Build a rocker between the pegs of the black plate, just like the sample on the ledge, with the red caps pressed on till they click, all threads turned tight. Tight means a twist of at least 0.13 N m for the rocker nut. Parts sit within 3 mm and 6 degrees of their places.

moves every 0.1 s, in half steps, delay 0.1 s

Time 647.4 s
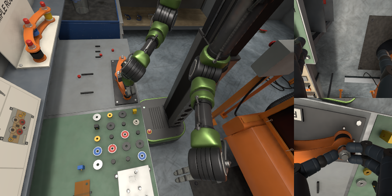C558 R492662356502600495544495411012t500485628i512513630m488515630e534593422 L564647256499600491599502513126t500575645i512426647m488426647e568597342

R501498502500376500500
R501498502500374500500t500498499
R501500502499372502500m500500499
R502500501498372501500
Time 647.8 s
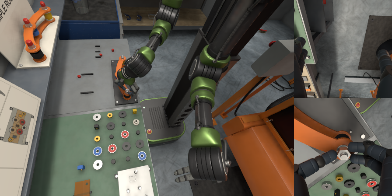C558 R492662356506600498590494458018t500482629i512516630m488518630e539595430 L564646256499600491599502513126t500575645i512426647m488426647e568597342

R502500501498372501500t500500502i500501501m500499501
R502498501498374499500t500500501i500499500m500500501
R502498501498378499500t500499501i500500501
R500498500496408501500i500496500m500495500
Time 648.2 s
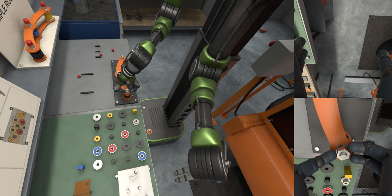C558 R492662356505600504589494545020t500481629i512517630m488518630e542597440 L564646256499600491599502513126t500575645i512426647m488426647e568597342

R499498502496456501500
R501500504498516501500m500495500
R501500502500570500500t500503499i500498499m500500499
R501500502500606500500t500509495i500494496m500496497
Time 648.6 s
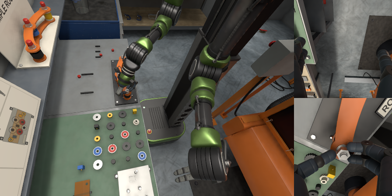C558 R492662356504600504569495573017t500480629i512514631m488514630e543597442 L564646256499600491599502513126t500575645i512426647m488426647e568597342

R499498502500622500500t500516491i500490494m500491495
R501498502499626502500t500515491i500490495m500490495
R501496502501628502500t500512493
R501496502501628502500t500511494
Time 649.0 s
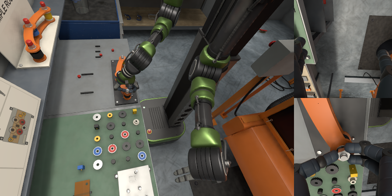C558 R492662356506600501598494521010t500485627i512511629m488513629e541597437 L564646256499600491599502513126t500575645i512426647m488426647e568597342

R501498502501628502500t500510495i500492496
R502498501502628501500t500509496i500493497m500490495
R501498502502628501500t500508496
R501496502502602499500t500504498i500498499m500495498
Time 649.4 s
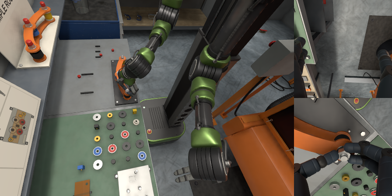C558 R492662356504600496577494436009t500486627i512509629m488514629e537595427 L564646256499600491599502513126t500575645i512426647m488426647e568597342

R499496502502554499500t500500499i500501500m500499500
R499496504502514499500t500499500i500503500m500501500
Rt500497500i500504500m500502500
Rt500497500m500503500
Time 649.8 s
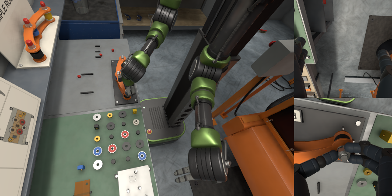C558 R492662356502600495543495410011t500484627i512511630m488515630e534593421 L564647256499600491599502513126t500575645i512426647m488426647e568597342

Ri500502499
Rt500500499m500501499
R502500501i500501499
Rt500501500
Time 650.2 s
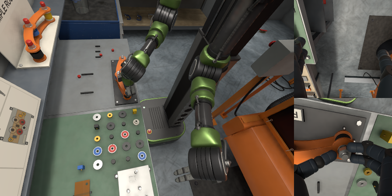C558 R492662356502600496544495410018t500482627i512515629m488518630e534593421 L564646256499600491599502513126t500575645i512426647m488426647e568597342

hold
R501498502498476499500i500501500
R502500501498434499500t500499501i500503501m500501501
R502500501498396499500t500498502i500504502
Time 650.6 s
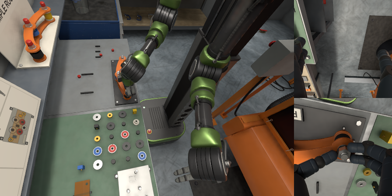C558 R492662356502600496547495412017t500483627i512515629m488518629e534593421 L564647256499600491599502513126t500575645i512426647m488426647e568597342

R502500501500378500500t500498502
R502500501499374502500t500498501
R500500500499372502500i500501500
R500498500498372501500
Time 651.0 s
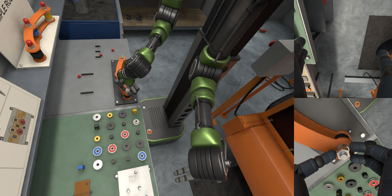C558 R492662356506600498593494463021t500480629i512519631m488519630e538595429 L564646256499600491599502513126t500575645i512426647m488426647e568597342

R500498500498372501500
R501498502498374501500t500501500i500499500m500499500
R501500502498376501500t500504498i500497499m500497499
R500498500496400501500t500505500i500495500m500495500
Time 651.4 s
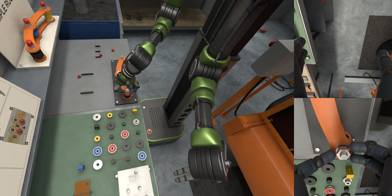C558 R492662356505600503591494541022t500480629i512519630m488519630e542597439 L564647256499600491599502513126t500575645i512426647m488426647e568597342

R498498499496446501500i500495500
R499498502498504499500t500503501i500496500m500496500
R501500504500560500500t500503498i500498499m500497499
R501500502500600500500t500508495i500495497m500494497
